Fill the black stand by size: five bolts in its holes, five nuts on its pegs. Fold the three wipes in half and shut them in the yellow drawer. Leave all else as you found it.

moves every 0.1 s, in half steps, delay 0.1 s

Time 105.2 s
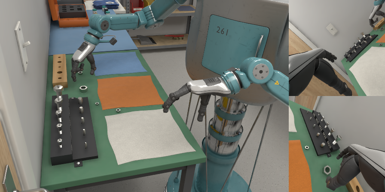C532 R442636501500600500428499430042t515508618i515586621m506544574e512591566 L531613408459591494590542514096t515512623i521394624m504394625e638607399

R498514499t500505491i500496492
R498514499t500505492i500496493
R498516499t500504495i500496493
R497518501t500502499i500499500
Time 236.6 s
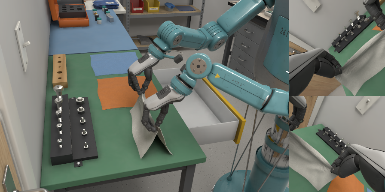C532 R499623457500600500403500475000t515536624i521548625m504545625e572593515 L512625411501600500597499525000t516456624i521442625m504444625e602593391

R500480500e490490506 L502476501
R500482500e488488509 L502478501
R500482500e488488509 L503480499
R500484500e489488508 L502480501
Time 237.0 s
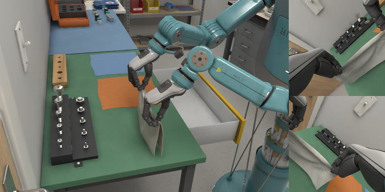C532 R499619457500600500403500475000t515536624i521548625m504546625e570591516 L512621411501600500597499525000t516455624i521442625m504444625e601592390

R500486500 L503482499
R500490500 L500486500
R500494500 L500492500
hold
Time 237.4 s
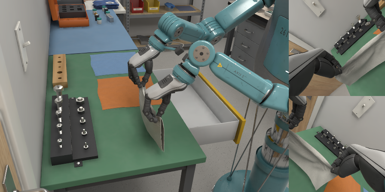C532 R499618457500600500403500475000t515536624i521548625m504546625e569590516 L512618411501600500597499525000t516455624i521442625m504444625e600591390

hold
hold
hold
hold
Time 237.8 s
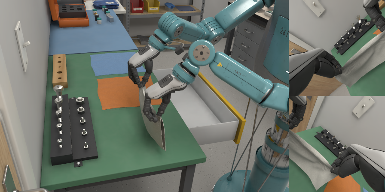C532 R499618457500600500403500475000t515536624i521548625m504546625e569590516 L512618411501600500597499525000t516455624i521442625m504444625e600591390

hold
hold
B500498500
B498490500
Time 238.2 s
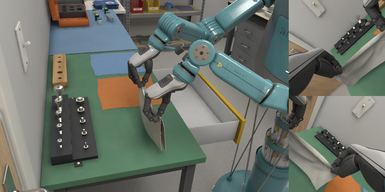C532 R499618457500600500403500475000t515536624i521548625m504546625e568590517 L512618411501600500597499525000t516455624i521442625m504444625e600591390

B495477501
B492463502
B489452502
B488444502
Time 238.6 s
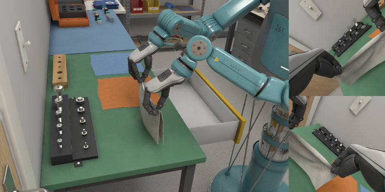C532 R499618474500600500403500475000t515536624i521548625m504546625e568590531 L512618429501600500597499525000t516455624i521442625m504444625e600591405

B488442503
B488443503
R500500500 B489449502
B491459502
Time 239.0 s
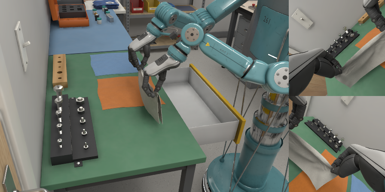C532 R498617498500600500403500474000t515536624i521548625m504546625e567590556 L512618452501600500597499526000t516455624i521442625m504444625e600591429

B494471502
B497485501
hold
hold
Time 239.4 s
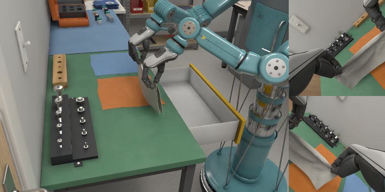C532 R498618503500600500404500474000t515536624i521548625m504546625e566590564 L512618458501600500597499526000t516455624i521442625m504444625e600591438

hold
hold
hold
hold
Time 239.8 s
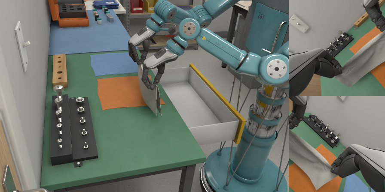C532 R498618503500600500404500474000t515536624i521548625m504546625e566590563 L512618457501600500597499526000t516455624i521442625m504444625e600591437

hold
hold
R511500504 L511498504
R524500507e503506520 L522498506e512506484
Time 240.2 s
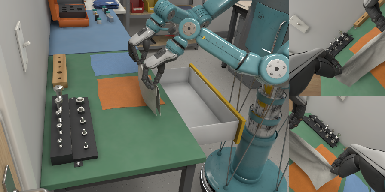C532 R499617503500600500404500474000t515536624i521548625m504546625e567590564 L513618458501600500597499526000t516455624i521442625m504444625e600592437

R533500507e499504530 L531498506e516506472
R535500508e503508527 L536500506
R538502510e512514520 L538500510
R540500511500502500500e515516518 L540500511500502500500e525524500
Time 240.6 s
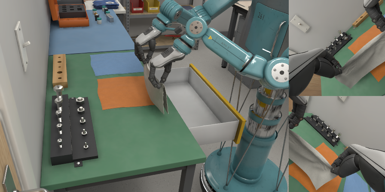C532 R506618505500600500404500474000t515536624i521548625m504546625e568593569 L519618459501600500597499526000t516455624i521442625m504444625e604594433

R544500511 L542498510
R547500510 L547500510
R547500510501500498500 L547498510
R549500511 L550500512
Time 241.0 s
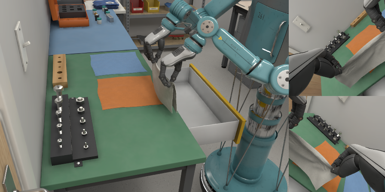C532 R515617507500600500403499475000t515536624i521548625m504546625e572596573 L529618461500600500597500525000t516455624i521442625m504444625e610599433

R552500513 L552500513500500500500
R554502514 L552500513
R554500514 L554500514
R555500512 L554500514
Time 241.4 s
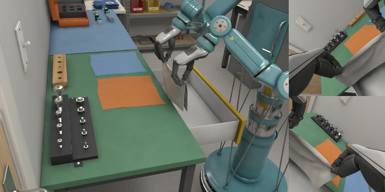C532 R526617510500600500403500475000t515536624i521548625m504546625e576600577 L540617464500600500597500525000t516455624i521442625m504444625e616603431

R557500513501502498500 L557500513
R558502514 L557500513
R558504514 L558504514
R560506515e522512522 L560506515e533514491
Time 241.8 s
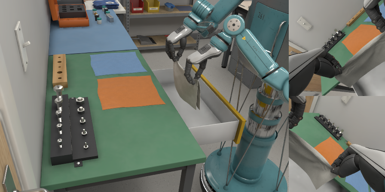C532 R538618513500600500403500475000t515536624i521548625m504546625e581604581 L552618467499600500597501525000t516455624i521442625m504444625e622607431

R562508516 L562510516
R564512517 L562514516
R560516515 L560518515
R558520514e540520515 L557518513
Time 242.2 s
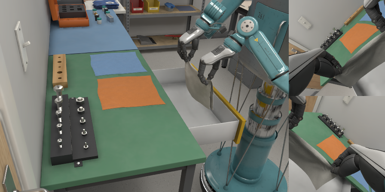C532 R553621516500600500403500475000t515536624i521548625m504546625e587607585 L566621471500600500597500525000t516455624i521442625m504444625e631610430

R552520513e540520515 L552520513
R546522512 L546522512
R536524509 L538524510
R530526508 L530524508
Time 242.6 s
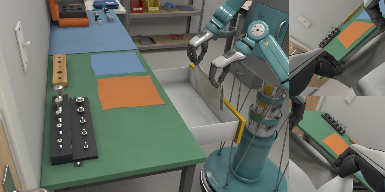C532 R561625518500600500403500476000t515536624i521548625m504546625e595610589 L574625473500600500597500525000t516455624i521442625m504444625e639612429

R527530506 L527530506
R525534505 L522536506
R520540505 L520540505
R518542505 L516540504
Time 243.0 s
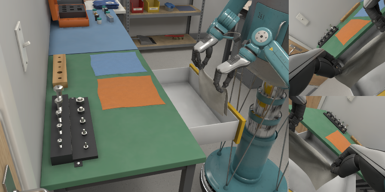C532 R566632520500600500403500475000t515536624i521548625m504546625e600611593 L579632474500600500597500525000t516455624i521442625m504444625e646613428

R513542505 L514542503
R511540504 L511540504e523496488
R510538503 L508536502e518496489
R506532501 L506532501
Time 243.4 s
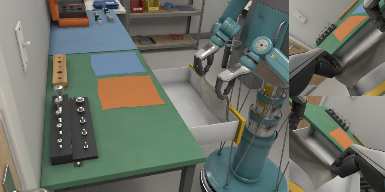C532 R569640520500600500403500476000t515536624i521548625m504546625e605611596 L582640475500600500597500525000t516455624i521442625m504444625e650612426

R503520499 L504520500
R500506500
hold
hold
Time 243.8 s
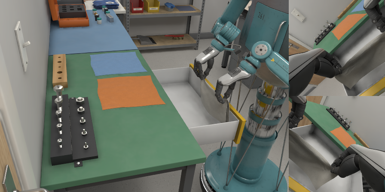C532 R569642520500600500403500475000t515536624i521548625m504546625e606611597 L582642475500600500597500525000t516455624i521442625m504444625e652612426

hold
hold
hold
hold
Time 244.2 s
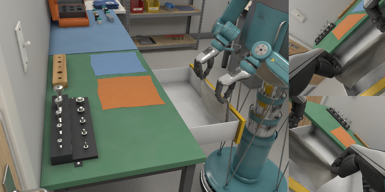C532 R569642520500600500403500475000t515536624i521548625m504546625e606611597 L582642475500600500597500525000t516455624i521442625m504444625e652612426

hold
hold
hold
hold
hold
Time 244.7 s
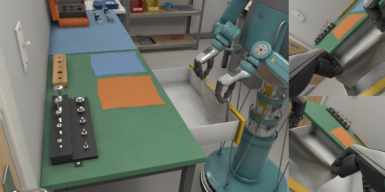C532 R569642520500600500403500475000t515536624i521548625m504546625e606611597 L582642475500600500597500525000t516455624i521442625m504444625e652612426

L500502500
R502504501 L500504500
R502508501 L502508501
R502512501 L502510501
R502512501 L503512499
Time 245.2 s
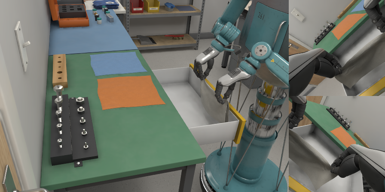C532 R569644521500600500403500475000t515536624i521548625m504546625e606611597 L582644475500600500597500525000t516455624i521442625m504444625e652612426

R503512499 L503512499
R503512499 L502512501
R502512501 L502512501
R502512501 L502512501
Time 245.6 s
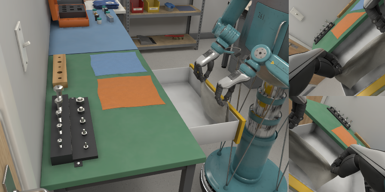C532 R570646521501600500403501476000t515536624i521548625m504546625e607611598 L583646475500600500597500525000t516455624i521442625m504444625e654612426

R502512501 L500512500
R500512500 L500512500
R500512500 L500512500
R502510501 L502512501
